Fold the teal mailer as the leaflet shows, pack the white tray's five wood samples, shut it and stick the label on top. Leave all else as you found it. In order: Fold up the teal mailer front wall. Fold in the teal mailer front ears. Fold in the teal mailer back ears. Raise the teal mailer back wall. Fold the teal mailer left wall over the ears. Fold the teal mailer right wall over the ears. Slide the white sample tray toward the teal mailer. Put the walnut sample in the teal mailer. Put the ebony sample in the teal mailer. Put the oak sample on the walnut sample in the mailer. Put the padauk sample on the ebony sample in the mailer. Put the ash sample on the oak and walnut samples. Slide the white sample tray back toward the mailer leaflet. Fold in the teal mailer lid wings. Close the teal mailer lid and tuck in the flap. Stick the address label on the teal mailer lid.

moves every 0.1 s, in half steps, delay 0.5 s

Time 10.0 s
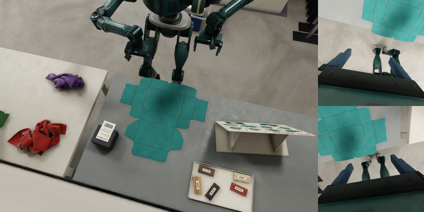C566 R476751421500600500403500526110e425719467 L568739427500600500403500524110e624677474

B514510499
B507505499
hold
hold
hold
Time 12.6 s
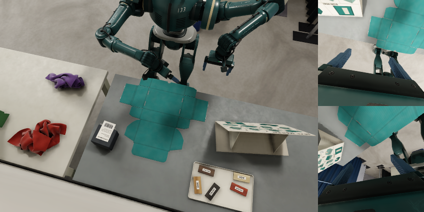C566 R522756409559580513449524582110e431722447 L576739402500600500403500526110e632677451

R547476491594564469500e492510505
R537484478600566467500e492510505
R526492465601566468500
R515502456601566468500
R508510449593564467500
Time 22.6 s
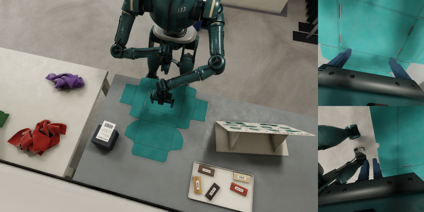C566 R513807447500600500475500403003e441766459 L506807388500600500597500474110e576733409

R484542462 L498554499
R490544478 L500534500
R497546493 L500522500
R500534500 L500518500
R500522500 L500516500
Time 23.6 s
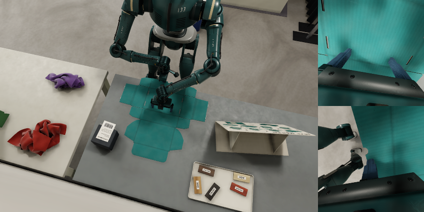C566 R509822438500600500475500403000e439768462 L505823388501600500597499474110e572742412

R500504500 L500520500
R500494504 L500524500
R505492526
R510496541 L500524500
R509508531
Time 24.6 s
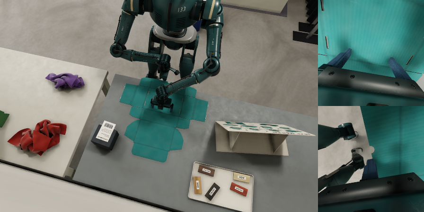C566 R511823445500600500475500403000e439771464 L505823388501600500597499474110e572742412

R498490492
R496478491
R497464486
R495454481
R494448471 L501524503501502503500
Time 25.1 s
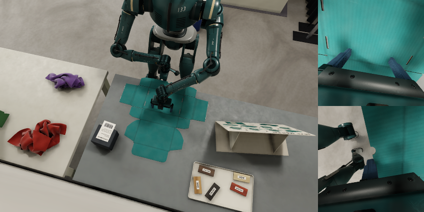C566 R510825443500600501475501403000e439770464 L505823388501600500597499474110e572742412

R492448460497500501500
R488454451490500501500
R486464442482500503500
R484476434475500506500
R483490429470500507500
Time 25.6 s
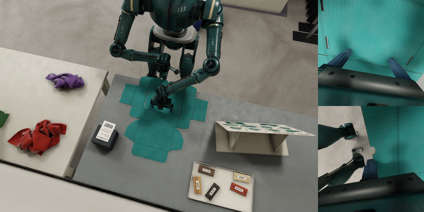C566 R510816441500600501475501403000e438767461 L505823388501600500597499475110e572742412

R482508430467500508500
R482518433467502508500
R485536444473502507500
R487548452481500505500
R490562463491500504500
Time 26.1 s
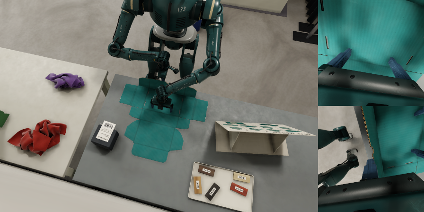C566 R507806428497599488475487404000e437761457 L505823388501600499597499474110e572742412

R492560471497500501500
R496532488505500499500
R498508499513500498500e499492495
R503480518519500495500
R508454540526500492500
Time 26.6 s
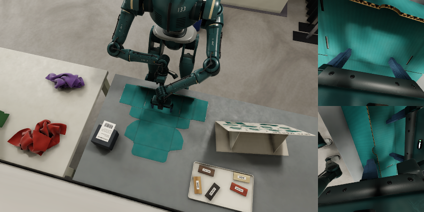C566 R503813414491593464476463410000e437761457 L505823388501600499597499474110e572742411

R513450559530500493500
R516460566530498493500
R512480542519498495500
R503494514
hold
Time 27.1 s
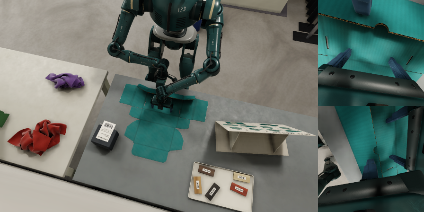C566 R503812415493596472476471407000e437759456 L505823388501600499597499474110e572742411

hold
hold
hold
R499502497
R498504496
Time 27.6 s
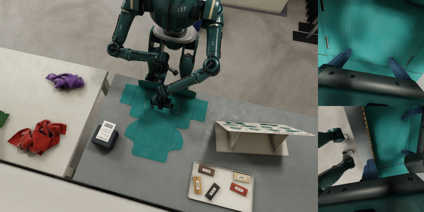C566 R506805426497599488475488404000e437759456 L505823388501600499597499474110e572742411

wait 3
R493496515503500499540 L501494505502468501460
R485488533505500499540 L501462505503436502500
R476480546505500499540 L500422504501426503500
R468478556505500499540e458482514 L504400512500424500500e529450487
R456480557505500499539e443468517 L519404530500422500500e541448490
R444484553505500499500e438474528 L535422550502424501500
R437488546507500500500 L553456570503426499500
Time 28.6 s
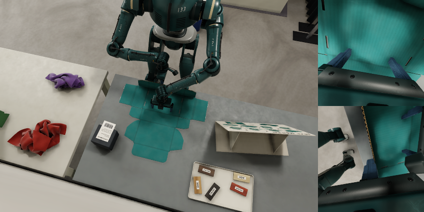C566 R505804428497599490475490404002e435759457 L505822388501600500600499491102e573741411

R431492535507500500500 L564484584503424499500
R431498525507500500500 L567498586503424499500
R435502521507500497500 L565500585504426498500
R447502514505500499500 L553502570504442498500
R459502510 L540502553501462498500
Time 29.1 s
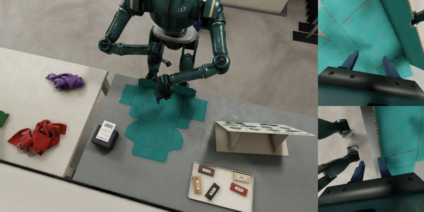C566 R493799442499600495475494403047e420754464 L511799396499600499581501559070e587730409

R478500505 L523502531501482498500
R493500503
hold
L500502500
hold
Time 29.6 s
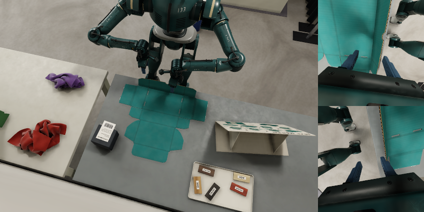C566 R476798448500600500475500403055e407750477 L527798417499600499531501595070e603732414

hold
hold
hold
hold
R501500503 L502546501500498500500e499514502
L503590499500496500480
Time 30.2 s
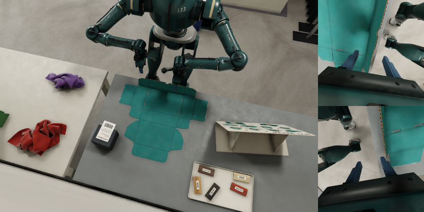C566 R474798449500600500475500403055e406750478 L529798420500600500526500597070e604732414

R500500500 L501600491
L498584485499500502468
L498550485
R500506500 L497516486500500500460
R497534498 L498502492500500500463
R495566497 L499500497
R495578497501498498500
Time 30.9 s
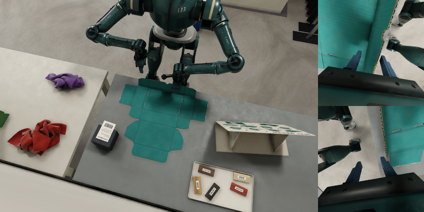C566 R474798449500600500475500403055e406750478 L529817418500600500525500597046e602741415

R494574499
R494544499
R497514493
R493500470
R486500447500500500504
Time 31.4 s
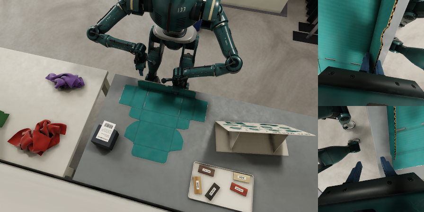C566 R474810449500600501476501403055e406754481 L529819416500600500525500597003e601741415

R487500436
R496500434
R509500440
R521498443497500501500
R535498451
